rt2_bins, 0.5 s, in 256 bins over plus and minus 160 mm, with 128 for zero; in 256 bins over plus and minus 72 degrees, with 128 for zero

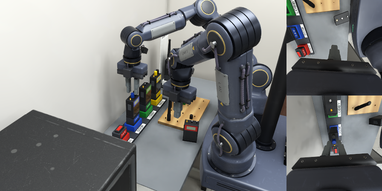R 490 57 194, 0 0 -100, -100 0 0, 23. L 279 100 170, 0 0 -100, -99 17 0, 0. Base. Camera 17 915 763, 38 -77 -52, -89 -45 1

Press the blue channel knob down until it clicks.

0 128 128 129 128 128 128 248 128 128 128 128 128 128 255 128 128 128
